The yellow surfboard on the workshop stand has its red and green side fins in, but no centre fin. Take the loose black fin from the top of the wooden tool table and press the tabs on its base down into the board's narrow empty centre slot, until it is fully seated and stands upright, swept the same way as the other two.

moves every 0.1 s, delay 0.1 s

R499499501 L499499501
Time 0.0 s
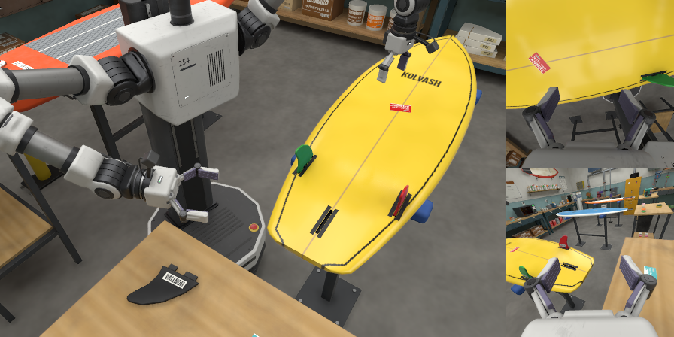C544 R481642377599511487486512402096e366587393 L606644500500600500426500433096e561556555

R499500501497499500500
R499502500492497501500
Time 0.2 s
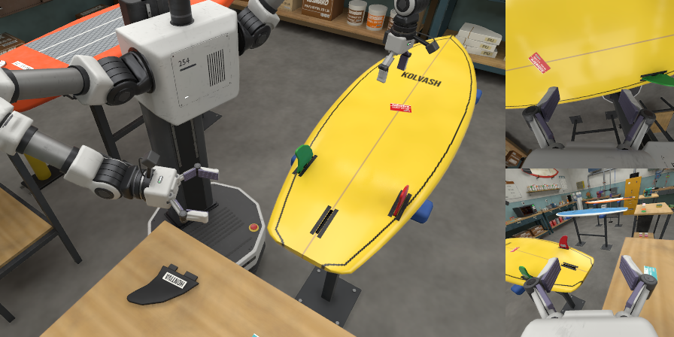C544 R481642377599511488486511402096e366588393 L606644500500600500426500433096e561556555

R499504499486494501500
R498506498481492502500
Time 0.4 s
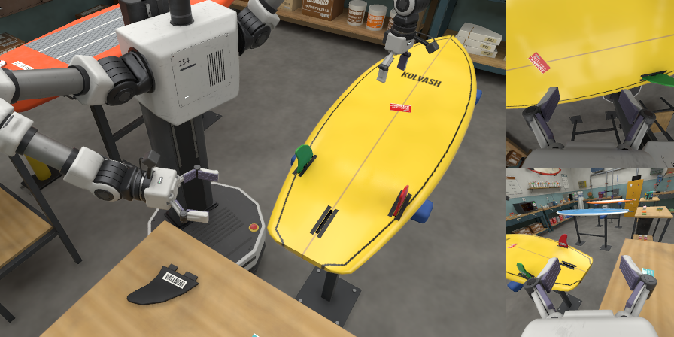C544 R481643376599511490490502401096e367588392 L606644500500600500426500433096e561556555

R497509497475490502500 L500500501
R496511496470488503500
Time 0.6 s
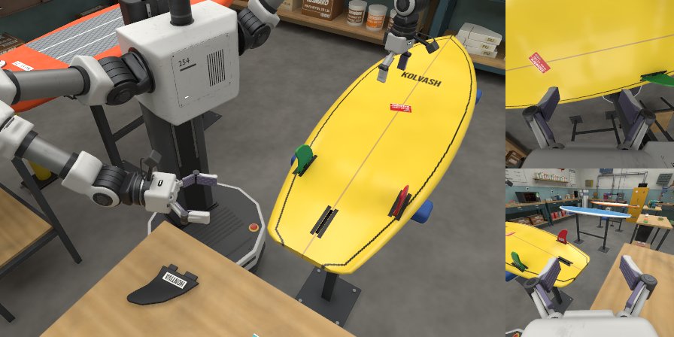C544 R481645376599511495497486401096e367589392 L606644500500600500426500433096e561556555

R495513496467486503500
R495514496466485504497
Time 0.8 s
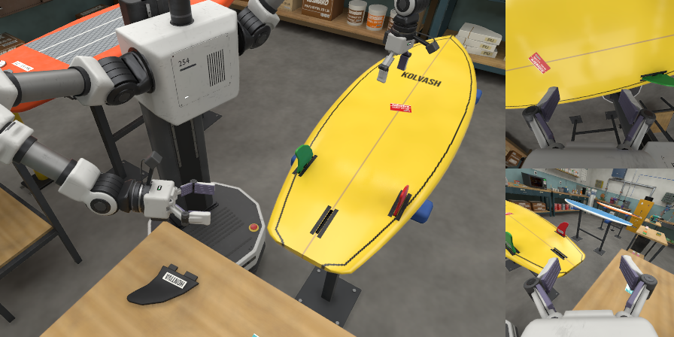C544 R480648375599513502506464407096e368589391 L606644500500600500426500433096e561556555

R494514497465484504500
R492514497465483504500
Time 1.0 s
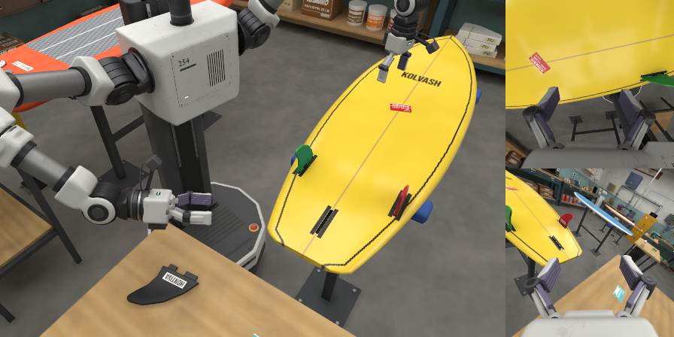C544 R479651374598517509517443419093e370589390 L606644500500600500426500433096e561556555

R491514496466482504500
R490514496467482505500
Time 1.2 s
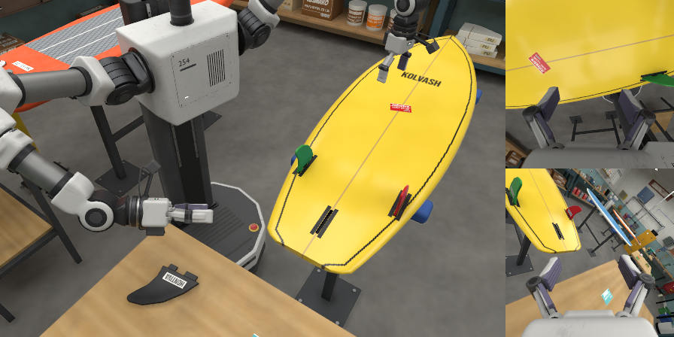C544 R477654373596523516527427437093e371589390 L606644500500600500426500433096e561556555

R489514496467481505500
R488514496468480505500
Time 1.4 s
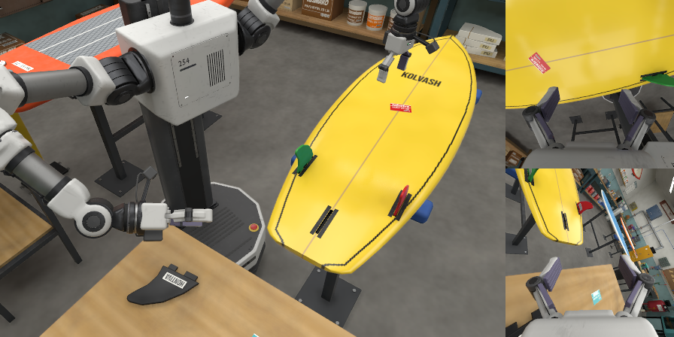C544 R475657372593530522537416460093e373588389 L606644500500600500426500433096e561556555

R488515495468479506500
R487515494468478506497
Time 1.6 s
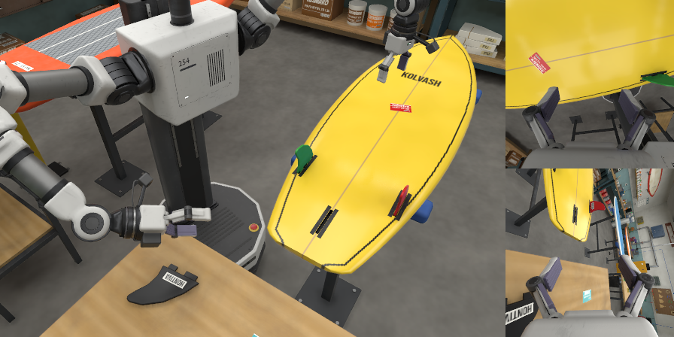C544 R473660371588539527544412485093e375587389 L606644500500600500426500433096e561556555

R486515494470478506500
R485515494471477507500
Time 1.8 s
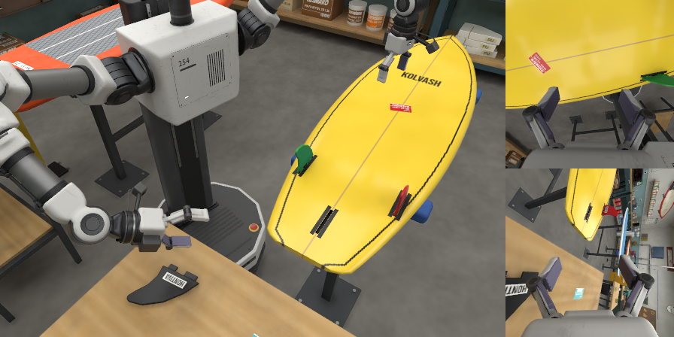C544 R470663369582549531548413511090e378585389 L607644500500600500426500433096e561556555

R484514493471476508500
R484514492472475508500
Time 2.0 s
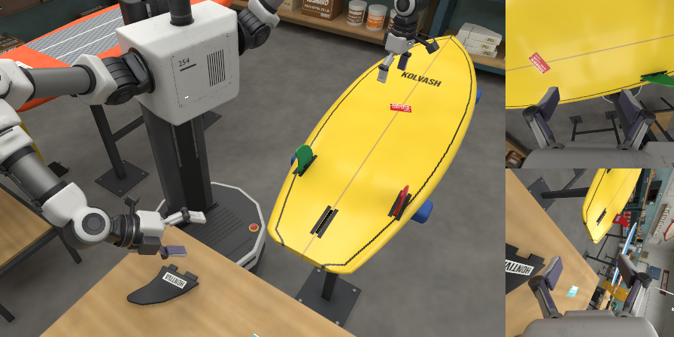C544 R467666368573559533548420536090e381583389 L606644500500600500426500433096e561556555

R483514492473474508500
R483514491473473508500
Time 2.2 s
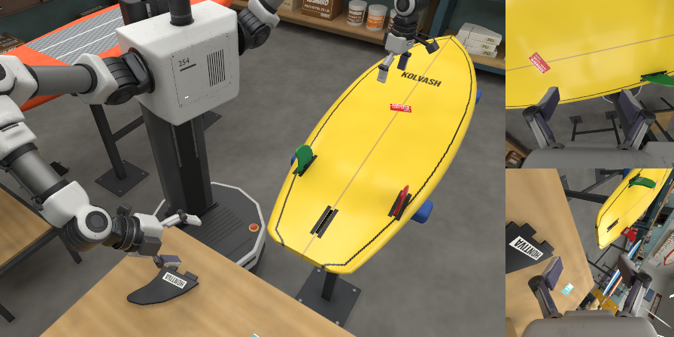C544 R464669366564569533544432558090e384581389 L606644500500600500426500433096e561556555

R483514490474472508500
R483513490476472509497
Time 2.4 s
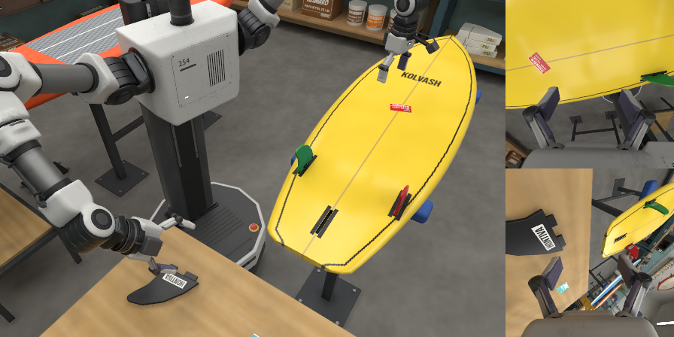C544 R461672364554578531534446577090e386580389 L606644500500600500426500433096e561556555

R482513490477471510500
R483512489478470510500
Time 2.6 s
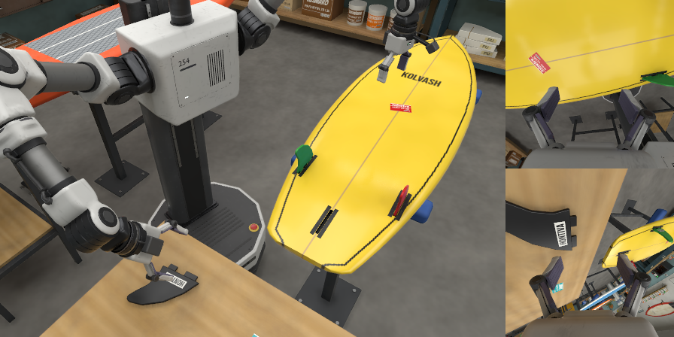C544 R457675361543586527520461590087e390578389 L606644500500600500426500433096e561556555

R483512488479469509500
R483512487480468510500
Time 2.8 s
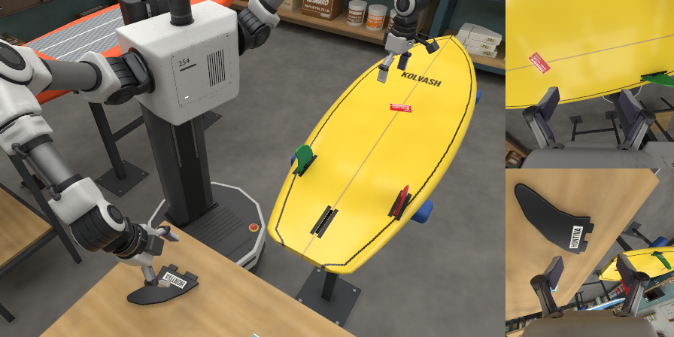C544 R454678359532592522502476597087e393577389 L607644500500600500426500433096e561556556

R484512487481468510500
R485512487483468510500
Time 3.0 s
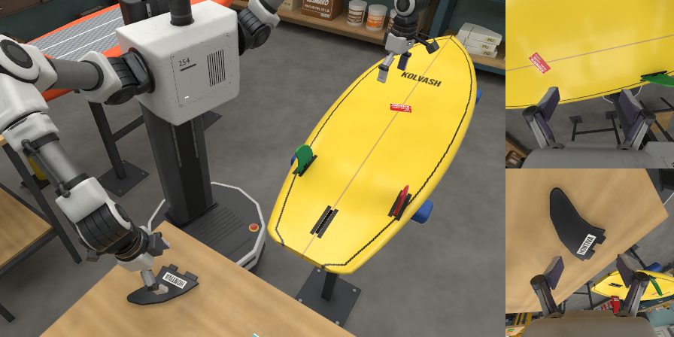C544 R450680356521596516481488597087e397576389 L606644500500600500426500433096e561556556

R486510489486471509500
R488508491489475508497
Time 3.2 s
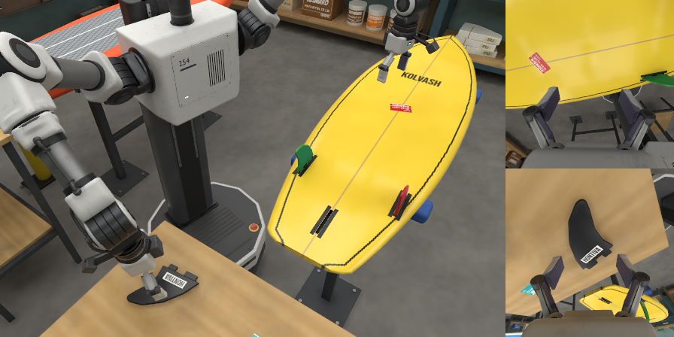C544 R448682354514598511466494594087e398576389 L607644500500600500426500433096e561556556

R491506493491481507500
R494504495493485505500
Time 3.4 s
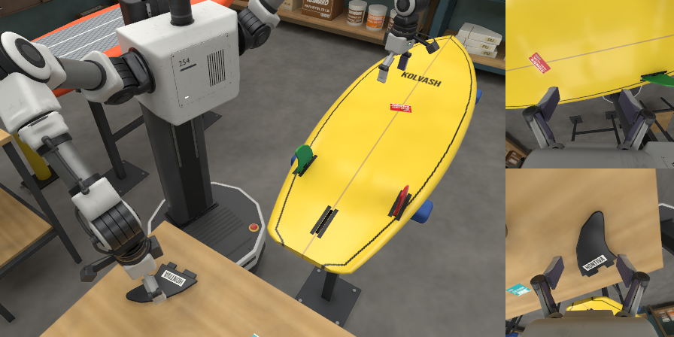C544 R446684352508600506451498587084e400575389 L607644500500600500426500433096e561556556

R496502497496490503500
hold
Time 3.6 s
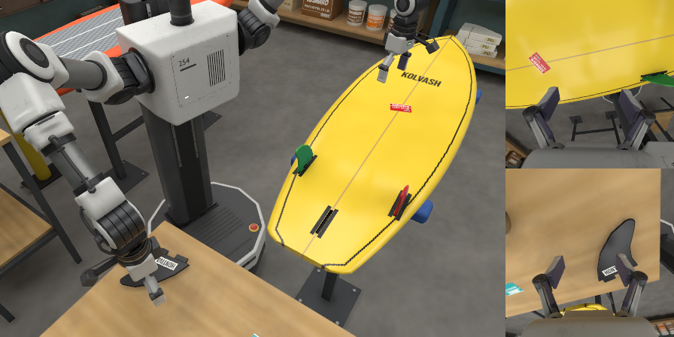C544 R445685351504600502442500582084e402575389 L607644500500600500426500433096e561556556

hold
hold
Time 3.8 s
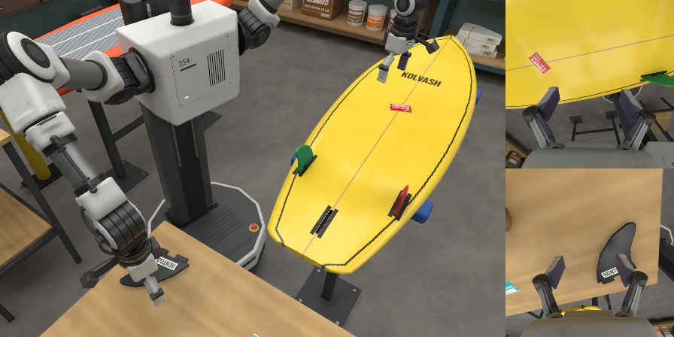C544 R445685351503600502442500581084e402575389 L607644500500600500426500433096e561556556

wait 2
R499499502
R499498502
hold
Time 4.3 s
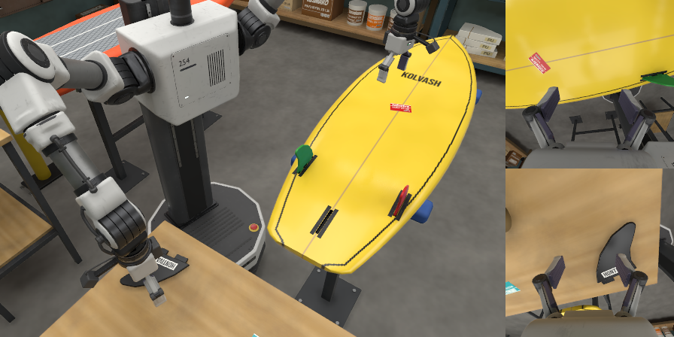C544 R445685351503600502442500581084e402575389 L607644500500600500426500433096e561556556

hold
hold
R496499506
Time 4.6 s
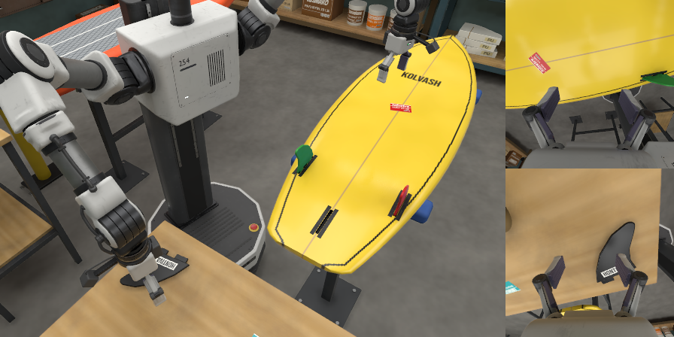C544 R445685351503600502442500581084e402575389 L607644500500600500426500433096e561556556

R492499512500499500500
R488499520500498500500
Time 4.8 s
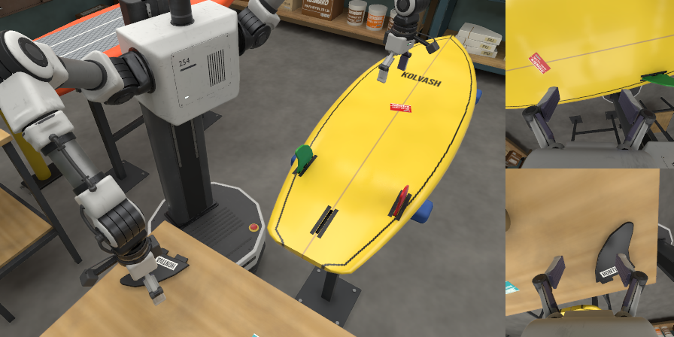C544 R444684353503600502441500581084e400575390 L607644500500600500426500433096e561556556

R485501524500497500500
R486507523
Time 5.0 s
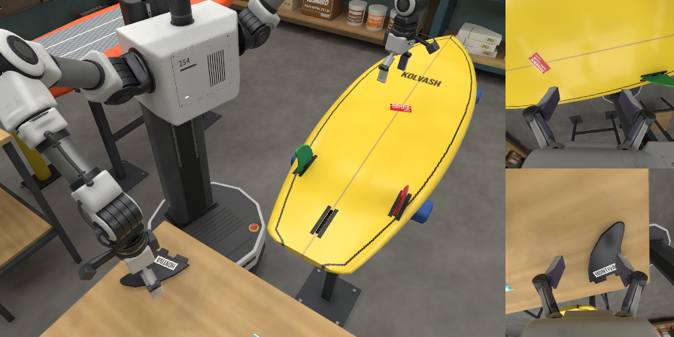C544 R442685356503600502440500580084e397575390 L607644500500600500426500433096e561556556

R489514518500498500500
R493518511
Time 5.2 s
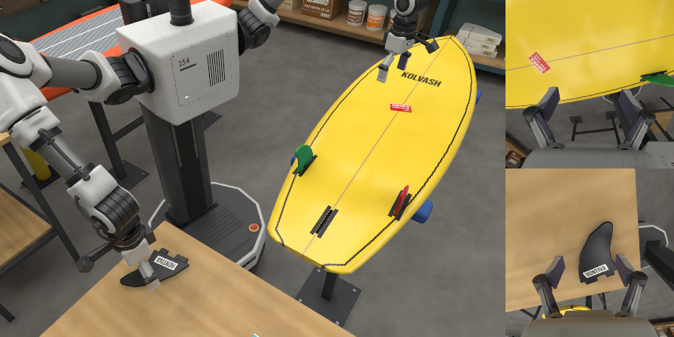C544 R439686360504600502439501579084e392575391 L606644501500600500426500433096e561556556

R497516505
R499512502
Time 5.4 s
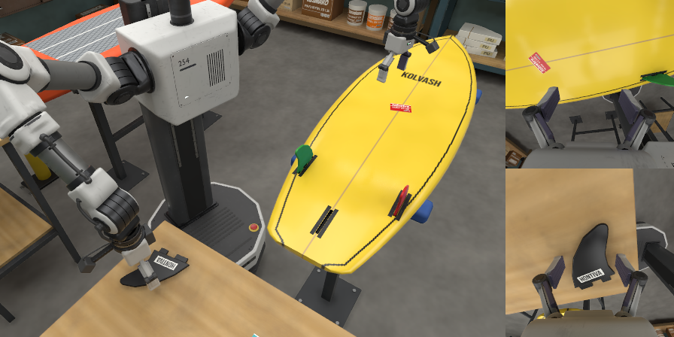C544 R438691362503600502438500579084e391578389 L607644500500600500426500433096e561556555

R499507501
R499503501
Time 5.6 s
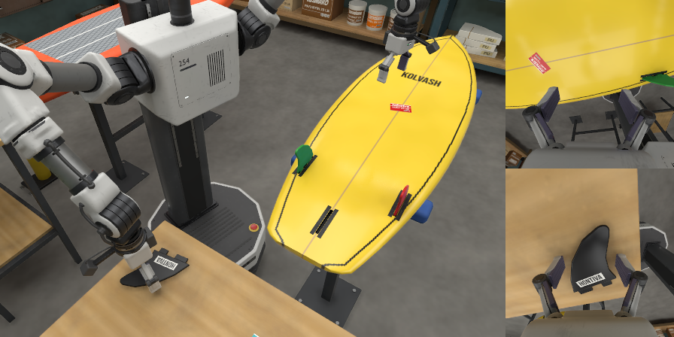C544 R438693362503600502438500579084e392579388 L607644500500600500426500433096e561556555

hold
hold
